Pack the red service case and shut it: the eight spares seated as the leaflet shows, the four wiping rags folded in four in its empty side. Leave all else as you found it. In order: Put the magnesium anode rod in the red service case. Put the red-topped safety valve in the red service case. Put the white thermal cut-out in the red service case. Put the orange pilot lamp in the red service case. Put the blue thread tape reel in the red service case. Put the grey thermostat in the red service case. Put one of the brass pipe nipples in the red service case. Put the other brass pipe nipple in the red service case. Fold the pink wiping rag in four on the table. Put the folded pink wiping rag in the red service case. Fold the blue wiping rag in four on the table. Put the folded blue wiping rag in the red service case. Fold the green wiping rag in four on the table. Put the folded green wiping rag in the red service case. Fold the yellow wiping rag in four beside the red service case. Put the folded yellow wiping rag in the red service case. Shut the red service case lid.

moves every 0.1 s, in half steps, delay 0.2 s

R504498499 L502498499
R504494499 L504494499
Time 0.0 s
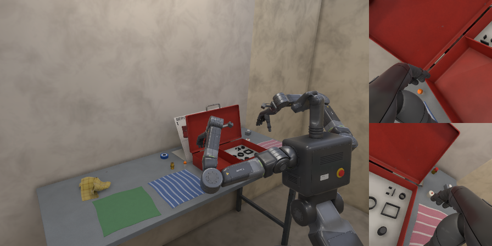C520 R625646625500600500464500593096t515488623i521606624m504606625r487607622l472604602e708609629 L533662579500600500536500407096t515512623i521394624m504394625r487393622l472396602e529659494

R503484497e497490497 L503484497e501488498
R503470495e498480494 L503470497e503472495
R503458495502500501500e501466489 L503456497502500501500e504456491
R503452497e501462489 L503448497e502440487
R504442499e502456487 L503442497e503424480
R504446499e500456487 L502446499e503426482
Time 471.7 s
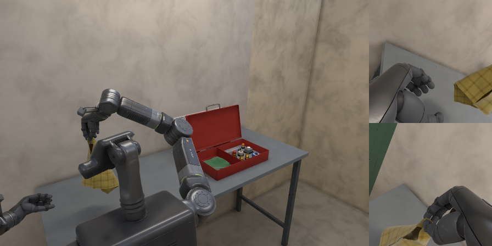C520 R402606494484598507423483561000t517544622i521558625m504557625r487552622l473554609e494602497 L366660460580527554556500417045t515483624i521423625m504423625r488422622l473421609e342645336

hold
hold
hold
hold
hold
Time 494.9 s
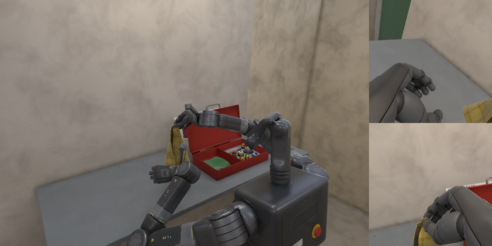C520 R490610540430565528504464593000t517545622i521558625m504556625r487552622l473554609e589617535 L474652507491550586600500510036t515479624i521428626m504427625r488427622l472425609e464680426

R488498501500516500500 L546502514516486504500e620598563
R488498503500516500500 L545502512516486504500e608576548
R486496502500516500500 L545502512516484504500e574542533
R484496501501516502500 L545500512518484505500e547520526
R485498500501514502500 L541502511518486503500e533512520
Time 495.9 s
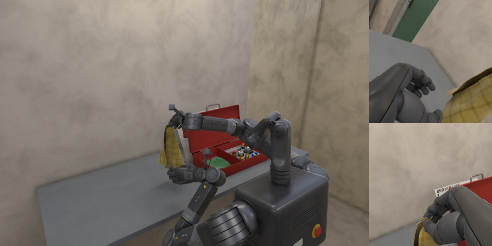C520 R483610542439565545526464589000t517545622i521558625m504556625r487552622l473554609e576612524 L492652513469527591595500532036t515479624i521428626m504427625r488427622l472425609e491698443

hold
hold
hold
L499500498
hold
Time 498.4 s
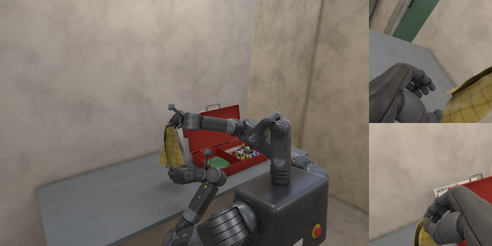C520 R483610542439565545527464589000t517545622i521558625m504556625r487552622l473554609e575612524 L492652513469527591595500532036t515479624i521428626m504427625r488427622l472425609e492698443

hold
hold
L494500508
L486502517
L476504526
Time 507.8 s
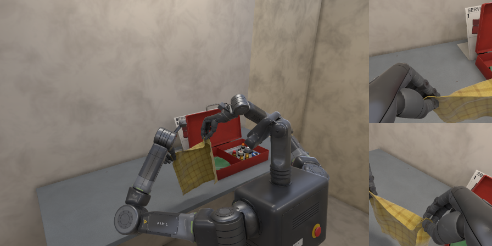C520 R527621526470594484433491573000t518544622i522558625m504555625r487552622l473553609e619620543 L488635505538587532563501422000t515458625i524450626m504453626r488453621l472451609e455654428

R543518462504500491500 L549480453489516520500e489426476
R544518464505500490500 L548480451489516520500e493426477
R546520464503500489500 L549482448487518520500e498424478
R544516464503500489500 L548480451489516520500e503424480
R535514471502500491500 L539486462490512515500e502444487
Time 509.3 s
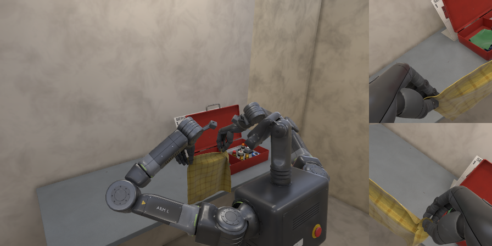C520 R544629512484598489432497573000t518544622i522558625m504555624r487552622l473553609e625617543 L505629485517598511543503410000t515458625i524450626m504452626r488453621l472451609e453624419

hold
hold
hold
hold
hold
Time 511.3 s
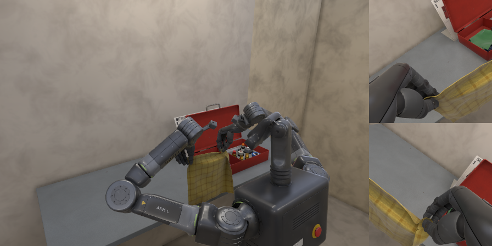C520 R544629512484598489432497573000t518544622i522558625m504555624r487552622l473553609e625617543 L505629485517598511543503410000t515458625i524450626m504452626r488453621l472451609e453624419

hold
hold
hold
R499510496502492501500 L501512496e497498482
R496524495504484501500 L498528492e495500470
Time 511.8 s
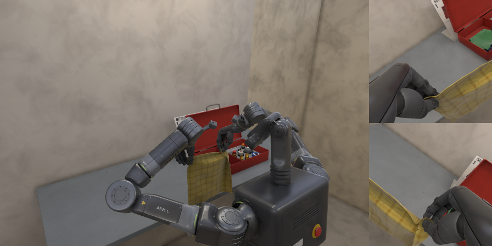C520 R544629512484598489432497573000t518544622i522558625m504555624r487552622l473553609e625617543 L505629485517598511543503410000t515458625i524450626m504452626r488453621l472451609e453624419

R495538491504474501500 L493544490e491514463
R493548490507468502500 L490554488e490530467
R491550490507464502500 L488560489e492534467
R491552490507464502500 L490560488
R493552490507464502500 L490560486501500502500
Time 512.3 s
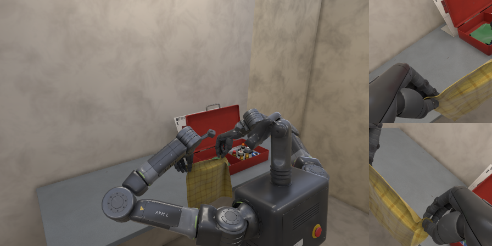C520 R542638510485598490420494559000t518544622i522558625m504555624r487552622l473553609e627623544 L504639484517598511543503410000t515458625i524450626m504452626r488453621l472451609e451627413

R493552490507464502500 L492558488
R493550490507464502500 L491560490
R493552490506464500500 L491560492e498540473
R493554492504470501500 L492560494
R494558493502476501500 L493560496
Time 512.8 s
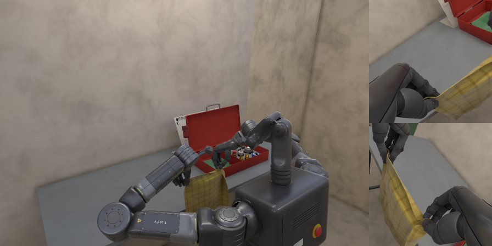C520 R540651508487599491406490531000t518544622i522558625m504555624r487552622l473553609e630635545 L501654481516598511544503410000t515458625i524450626m504452626r488453621l472451609e449636404

R493560498e514534498 L493560498
R494562500 L494560500
R494562500502500499500 L494560500
R494564500 L494560502
R494564500 L494558502
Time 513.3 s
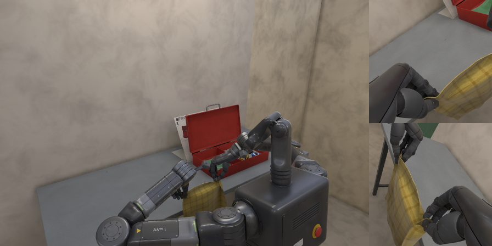C520 R538666508488599491402489518000t518544622i522558625m504555624r487552622l473553609e633645545 L499670481516598511543503410000t515458625i524450626m504452626r488453621l472451609e449644398

R492564502 L493556504
R492558507 L488550510
R487554514 L483542520
R480542525 L475530530
R475532534 L472520539
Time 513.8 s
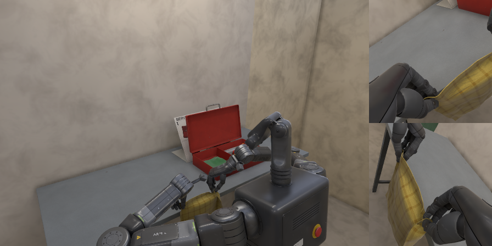C520 R535682509488599492402490517000t518544622i522558625m504555624r487552622l473553609e633654544 L496684483516598511543503410000t515458625i524450626m504452626r488453621l472451609e450651394

R469520544 L468514547
R467514551 L466510549e500504529
R464508554 L467508551e498500530
R464508554 L466506549e501504531
R465506552 L468506549e503510532
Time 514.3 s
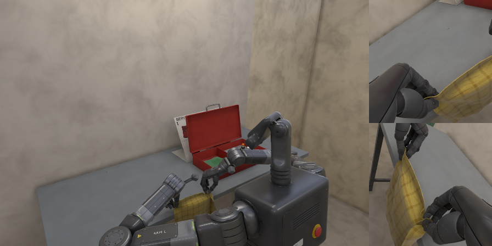C520 R529689517488599492402490518000t518544622i522558625m504555624r487552622l473553609e632659543 L489689492517598511543503410000t515458625i524450626m504452626r488453621l472451609e450654398

R466506554501500502500 L466504549e503508532
R464504554 L467502551e502504535
R463504552 L466502549
R471502544 L474500539
R482500530 L481500528
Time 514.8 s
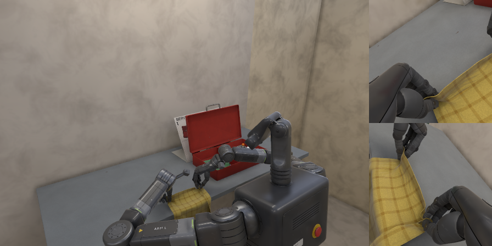C520 R518691533488599491402489517000t518544622i522558625m504555624r487552622l473553609e626659543 L479691506516598511543503410000t515458625i524450626m504452626r488453621l472451609e451656406

R492498515 L492498515
hold
hold
hold
hold
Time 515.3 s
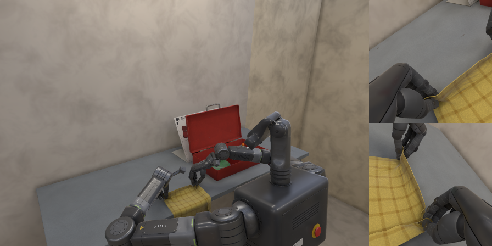C520 R515691538487599492402489517000t518544622i522558625m504555624r487552622l473553609e622659544 L476691512516598511543503410000t515458625i524450626m504452626r488453621l472451609e451656410

hold
hold
hold
hold
hold
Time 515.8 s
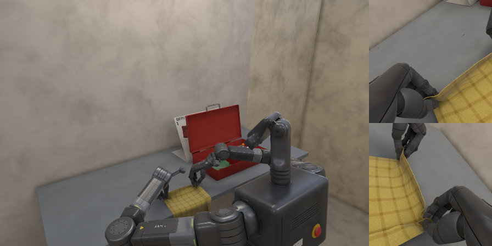C520 R515691538487599492402489517000t518544622i522558625m504555624r487552622l473553609e622659544 L476691512516598512543503410000t515458625i524450626m504452626r488453621l472451609e451656410

hold
hold
hold
hold
hold
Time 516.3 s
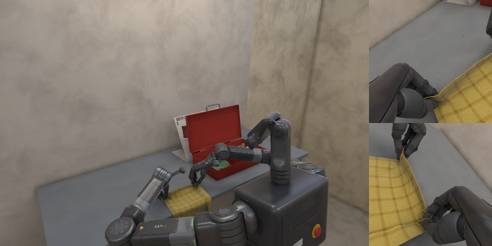C520 R515691538487599492402489517000t518544622i522558625m504555624r487552622l473553609e622659544 L476691512516598511543503410000t515458625i524450626m504452626r488453621l472451609e451656410

hold
hold
hold
hold
hold
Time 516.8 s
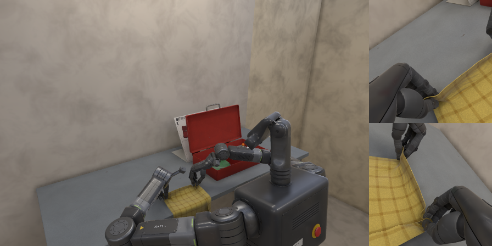C520 R515691538487599492402489517000t518544622i522558625m504555624r487552622l473553609e622659544 L476691512516598511543503410000t515458625i524450626m504452626r488453621l472451609e451656410

hold
hold
hold
hold
hold
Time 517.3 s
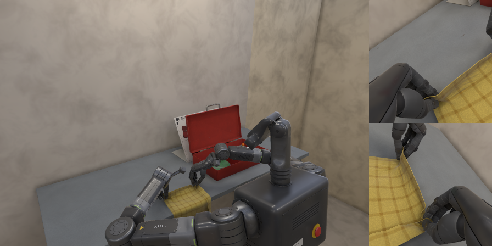C520 R515691538487599492402489517000t518544622i522558625m504555624r487552622l473553609e622659544 L476691512516598511543503410000t515458625i524450626m504452626r488453621l472451609e451656410

hold
hold
R493498512 L493498510
R483498526500498500500 L482498524
R472498541e469490501 L470500540500498500500
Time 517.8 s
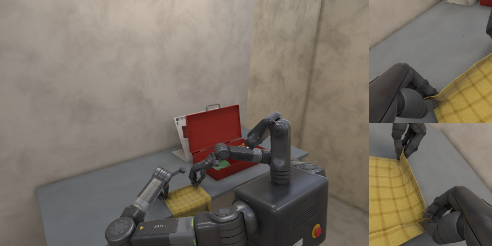C520 R515691538487599492402489517000t518544622i522558625m504555624r487552622l473553609e622659544 L476691512516598511543503410000t515458625i524450626m504452626r488453621l472451609e451656410

R466500549502498499500 L464502548
R464500556502498499500 L459502554
R464500554502498499500 L461500553
R464498554502498499500 L461500553
R464498554502498499500 L461500551
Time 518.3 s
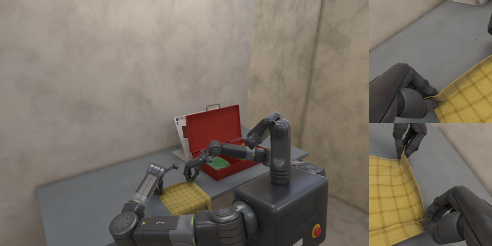C520 R508692548488599492402490516000t519544622i522558625m504555624r487552622l473553609e614658543 L468692521516598511544503410000t515458625i524450626m504452626r488453621l472451609e453657417

R466500554502498499500 L461500551e514492548
R464500554502498499500 L461500551
R464498554502498499500 L461500551
R466498554502498499500 L463502550
R473498543 L469498542
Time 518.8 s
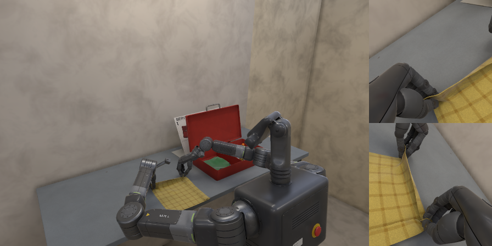C520 R497692563489599492401490514000t519544622i522558625m504555624r487552622l473553609e601656541 L457693536517598511544503410000t515458625i524450626m504452626r488453621l472451609e456656429

R482500530502498499500 L479498527
R492496515 L491498511
R499496504502500499500 L499498502
hold
hold
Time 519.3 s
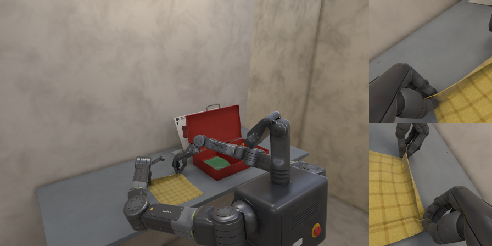C520 R491692572490599493401491512000t519544622i522558625m504555624r487552622l473553609e588653536 L451693544517598511544503410000t515458625i524450626m504452626r488453621l472451609e460655438

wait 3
Rt499510496i499491497m500498499r500502500l499503501
R504496499t497496500i499500499m500506500r500509500l498510501
Rt497482502i499510500m500514501r500516501l499516501
R504494499t497478503i500513500m500514501r501513500l500514500
Rt498482502m500511501r500509499 L502496499
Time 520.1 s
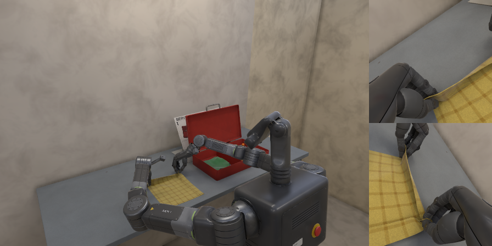C520 R491692572490599493401491512000t518544622i521558625m504557624r487555622l472557610e588653536 L451694544516598512544503410000t515458625i524450626m504452626r488453621l472451609e460655438

R503494497m500505500r500506499l501506499
R503492497t500497500
R504490499
R504484501
R507478502
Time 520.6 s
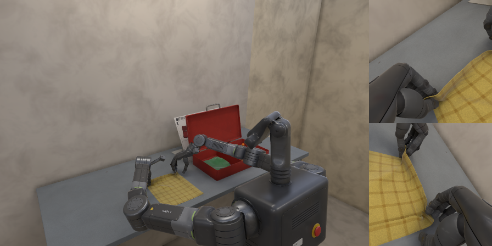C520 R492692572490599493401491512035t515522624i521571625m504572625r487571621l473573609e588652537 L451693544516598512544503410000t515458625i524450626m504452626r488453621l472451609e460655438

R509466502t500501500
R513458500
R516450497
R517446495
R516448491e514474511
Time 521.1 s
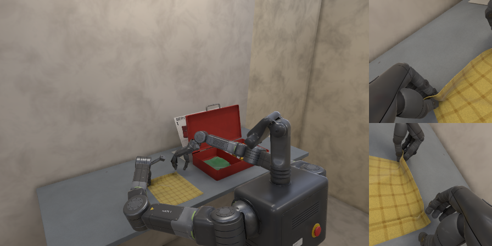C520 R493687572490599493401491512035t515522624i521571625m504572625r487572621l473574609e589650537 L451693544516598512544503410000t515458625i524450626m504452626r488453621l472451609e460655438

R514458492
R508478493
R505490496
hold
hold
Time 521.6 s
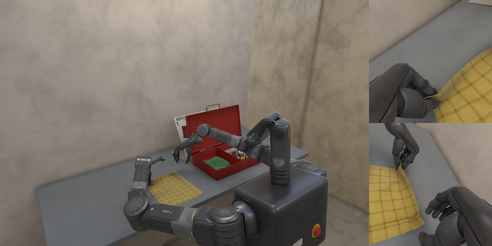C520 R496675571490599493401491512034t515522624i521571625m504572625r487572621l473574609e593645540 L451693544516598512544503410000t515458625i524450626m504452626r488453621l472451609e459656438

hold
L500498500t502481492i496510496m501504497r500498501l499498500
L498500501t501496497i497499499m500493499r499489501l497490501
L497500503t500513500i498486501m500481500r499476502l499482501
L497500503t501520500i500480500m500478500r500483500l500481500
L497498503t501521500i499479498m500483500r501492499
L497496503t500511500i499488499r501494499l501493499
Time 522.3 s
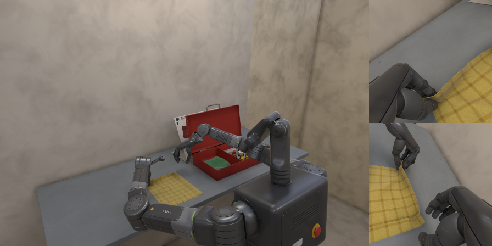C520 R496675571490599493401491512034t515523624i521571625m504572625r487572621l473574609e593645540 L450694544516598511544503410000t514460624i522447627m504445625r487442623l470442610e460656438

L493496506t500503500i499496500m500498500l501495499
L491498511i500501500
L487496518l501498500
L485494521t500499500
L485490521
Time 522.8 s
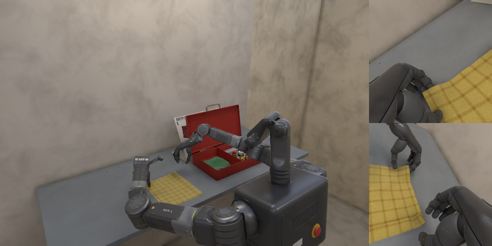C520 R496675571490599493401491512034t515523624i521571625m504572625r487572621l473574609e593645540 L449694546516598511544503410035t515479624i521428626m504428625r488428622l472427609e461655440

L486488517
L489478514
L494466508
L499448502
L502436499
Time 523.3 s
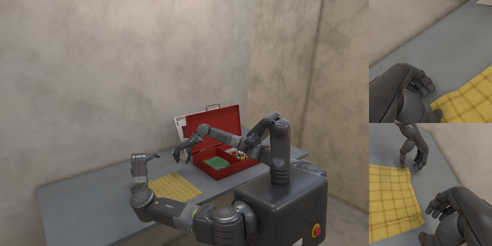C520 R496676571490599493401491512034t515523624i521571625m504572625r487572621l473574609e593645540 L445692551516598511544503410034t515478624i521429625m504429625r488428622l473426609e464653447

L505426496e500458506
L506428492
L504450493
R501498498
hold
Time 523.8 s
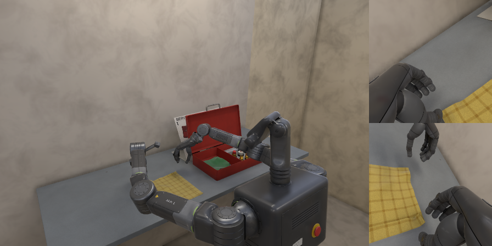C520 R496675571490599493401491512034t515523624i521571625m504572625r487572621l473574609e593645540 L444677551516598512544503410034t515478624i521429625m504429625r488428622l473426609e464645448

hold
hold
L503496497
B500499501
B502495509
